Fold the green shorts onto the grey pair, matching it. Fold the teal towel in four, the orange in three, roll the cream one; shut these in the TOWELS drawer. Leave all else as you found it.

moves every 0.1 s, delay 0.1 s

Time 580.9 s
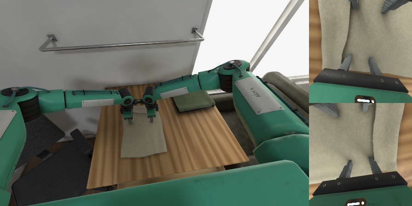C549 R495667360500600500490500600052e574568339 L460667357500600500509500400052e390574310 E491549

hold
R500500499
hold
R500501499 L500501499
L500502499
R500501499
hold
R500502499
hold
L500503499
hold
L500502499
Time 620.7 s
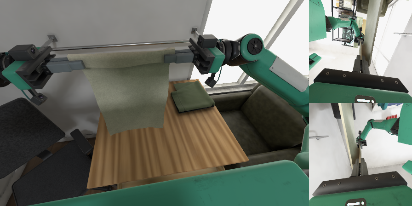C549 R506538321401500486514500401003e639577299 L456538314599500514486500599003e343581249 E491549

hold
hold
hold
hold
hold
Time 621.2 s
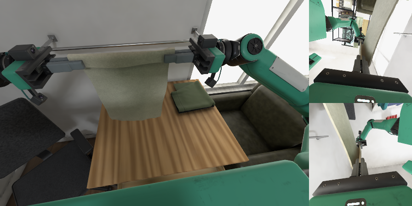C549 R506538321401500486514500401003e639577299 L456538314599500514486500599003e343581249 E491549

hold
hold
hold
hold
hold
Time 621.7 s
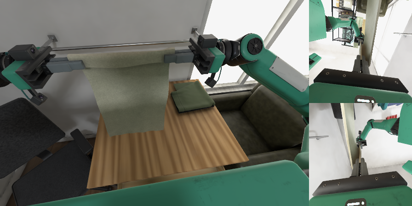C549 R506538321401500486514500401003e639577299 L456538314599500514486500599003e343581249 E491549

hold
B493502500
B480506500
B465511500
B455515500
